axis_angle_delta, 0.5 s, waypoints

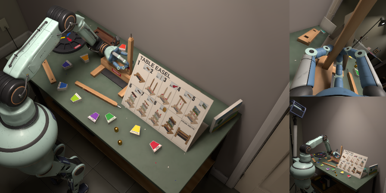R 531 -137 136, 3 -100 1, -99 -3 10, 14, tips 0 -22 147, 8 9 143, -6 9 141. Base. Camera -184 -900 1304, 43 39 -81, 67 -75 0

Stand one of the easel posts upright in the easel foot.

position: -0.1 0.0 0.1; rotation: -0.45 0.53 -0.72 0.7; gripper: 5.1; thumb: 0.0 -1.6 -0.1; index: 2.0 0.8 0.3; middle: -2.1 0.8 0.4
base: 0.0 0.0 0.0
